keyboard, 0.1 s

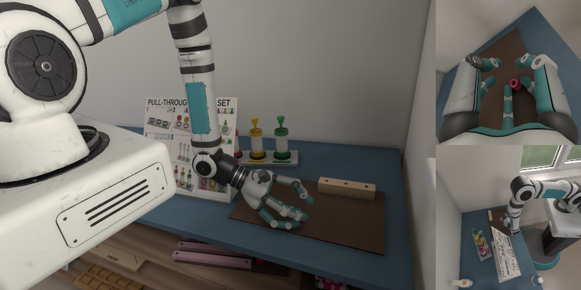R 141 450 540, 83 46 -32, -43 89 16, 50, tips 0 -33 147, 32 -10 147, 20 26 147, -20 26 147, -32 -11 147. Base. Camera 495, -6 42 90, 99 13 0

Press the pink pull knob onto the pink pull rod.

> x5 middle -3 -5 1 ring 4 -6 1
